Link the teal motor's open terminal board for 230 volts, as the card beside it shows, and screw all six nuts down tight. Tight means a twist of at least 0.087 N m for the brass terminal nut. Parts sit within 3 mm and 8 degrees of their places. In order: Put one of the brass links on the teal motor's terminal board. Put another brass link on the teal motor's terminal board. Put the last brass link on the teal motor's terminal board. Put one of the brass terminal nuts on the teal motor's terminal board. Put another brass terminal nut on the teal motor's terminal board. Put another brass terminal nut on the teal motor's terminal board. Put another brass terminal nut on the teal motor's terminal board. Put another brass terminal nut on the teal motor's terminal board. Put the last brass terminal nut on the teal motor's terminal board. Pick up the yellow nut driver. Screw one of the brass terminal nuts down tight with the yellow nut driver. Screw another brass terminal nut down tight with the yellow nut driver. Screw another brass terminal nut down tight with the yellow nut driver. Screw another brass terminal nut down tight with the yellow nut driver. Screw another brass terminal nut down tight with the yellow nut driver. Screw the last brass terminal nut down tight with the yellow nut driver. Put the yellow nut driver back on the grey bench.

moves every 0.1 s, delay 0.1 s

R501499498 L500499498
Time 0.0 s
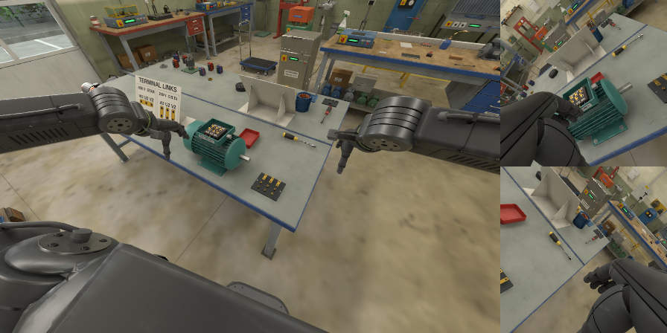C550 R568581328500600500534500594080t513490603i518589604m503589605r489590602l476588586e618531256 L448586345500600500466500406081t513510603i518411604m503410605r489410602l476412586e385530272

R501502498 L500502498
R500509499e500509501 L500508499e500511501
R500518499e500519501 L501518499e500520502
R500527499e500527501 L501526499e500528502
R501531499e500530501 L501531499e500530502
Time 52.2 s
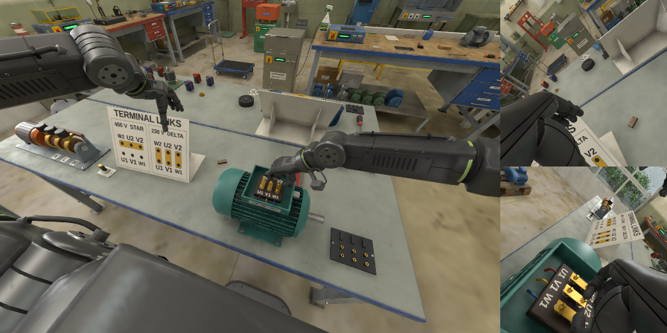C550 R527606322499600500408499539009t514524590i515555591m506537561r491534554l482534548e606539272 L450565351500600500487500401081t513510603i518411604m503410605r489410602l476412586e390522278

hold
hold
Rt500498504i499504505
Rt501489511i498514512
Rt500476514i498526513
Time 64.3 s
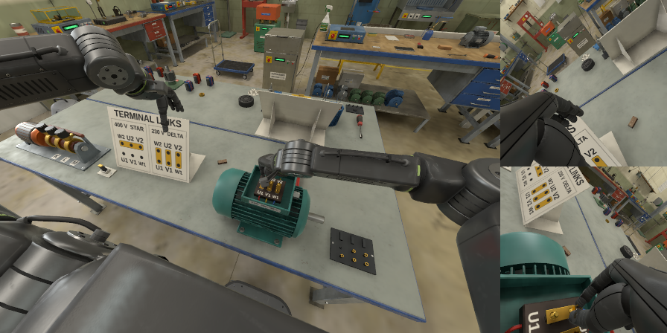C550 R517606328500600500457500590000t513531605i513549606m506537556r492534550l482534546e598553279 L450565351500600500487500401081t513510603i518411604m503410605r489410602l476412586e390522278

R501503499
hold
hold
hold
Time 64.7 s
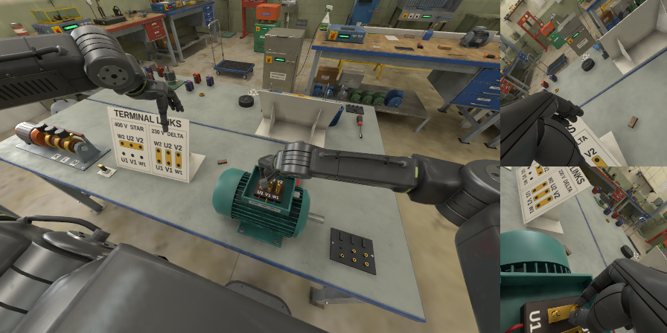C550 R517607329500600500457499590000t513531605i513549606m506537556r492534550l482534546e598554279 L450565351500600500487500401081t513510603i518411604m503410605r489410602l476412586e390522278

Rt501506498i501493498
Rt500502499i500498499
Rt500499500i500501500
Ri500502500
Rt500498500i500502500
Rt500498500i500502500
Rt500494500i500505500m500500501r500500501l500500501
Ri500503500m500499503r500500502
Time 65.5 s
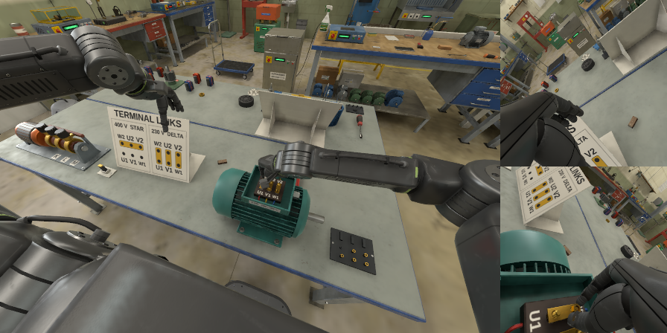C550 R517607329500600500457499590004t513528605i513552606m506537556r492534550l482534546e598554279 L450565351500600500487500401081t513510603i518411604m503410605r489410602l476412586e390522278

Rt500497499m500499504
Rm500500504r500500502l500500501
Rm500500502l500500501
Rm500500502r500500502l500500501
Ri499499499l500500501
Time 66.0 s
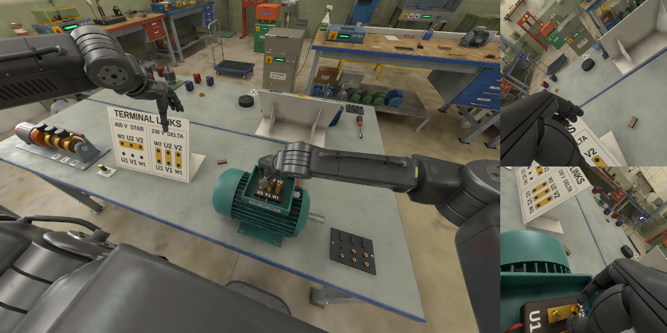C550 R517607329500600500457499590008t513524604i513555606m506536561r492534553l481534547e598554279 L450565351500600500487500401081t513510603i518411604m503410605r489410602l476412586e390522278

Rr500500502l500500501
Rl501499502
R500497498
R500494498t499500500
R500488498
R503483498
